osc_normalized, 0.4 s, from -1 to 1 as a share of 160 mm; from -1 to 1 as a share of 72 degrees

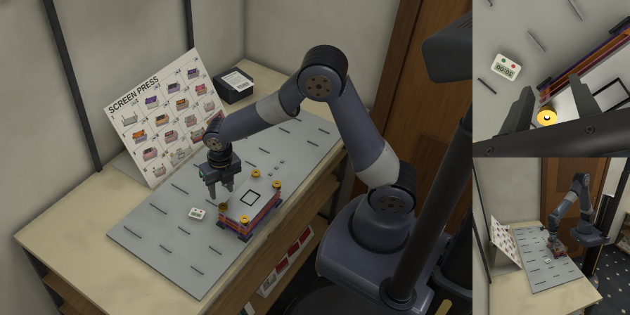R 486 152 109, 0 0 -100, -39 -92 0, 45. Base. Camera -94 852 1153, 42 -57 -71, -80 -60 -1

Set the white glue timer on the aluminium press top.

[0.265, 0.320, -0.170, -0.003, 0.000, 0.461, 0.17, 0.000, 0.000, 0.000]
